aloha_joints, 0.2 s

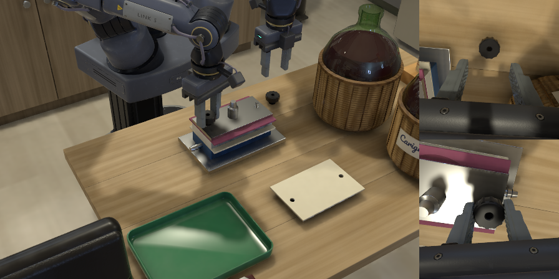R joints 38 37 55 89 -50 79 -154, 493 -270 105, 0 0 -100, 3 -100 0, 34. L joints -29 42 4 84 -21 67 30, 470 -10 108, 0 0 -100, 22 97 0, 50. Torso joints 347. Camera 1163 -922 835, -54 53 -65, 70 71 0
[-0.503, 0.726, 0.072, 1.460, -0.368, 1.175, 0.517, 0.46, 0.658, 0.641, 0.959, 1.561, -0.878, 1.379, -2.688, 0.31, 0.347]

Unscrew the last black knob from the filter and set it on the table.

[-0.504, 0.726, 0.073, 1.458, -0.368, 1.177, 0.518, 0.46, 0.652, 0.614, 0.961, 1.537, -0.848, 1.409, -2.660, 0.20, 0.347]
